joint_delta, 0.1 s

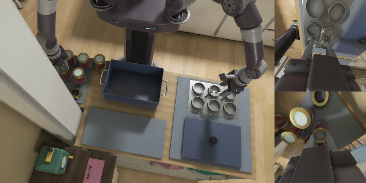R joints 22 23 32 97 0 28 -72, 402 -328 118, -1 0 -100, 77 -64 -1, 39. L joints 46 32 30 74 9 51 39, 377 475 138, 0 -17 -99, 100 0 -1, 46. Torso joints 833. Base. Camera 869 96 1080, -39 -3 -92, -18 98 4

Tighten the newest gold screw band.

R498501501500494496207500 B500500500
